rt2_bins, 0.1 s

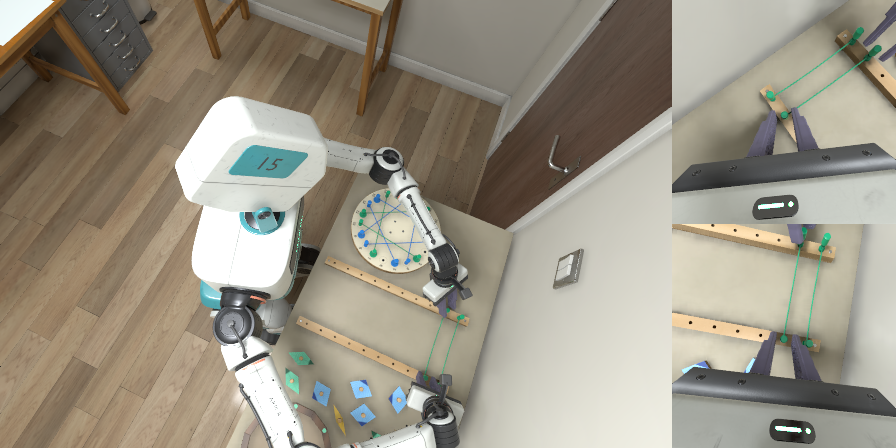R 545 -301 51, 10 38 -92, 97 -26 0, 29. L 606 -94 51, 33 -33 -88, -71 -70 -1, 29. Base. Camera 235 -307 1184, 0 36 -93, 99 11 5

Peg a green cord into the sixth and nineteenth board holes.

0 128 128 128 128 128 128 255 128 128 128 128 128 128 255 128 128 128
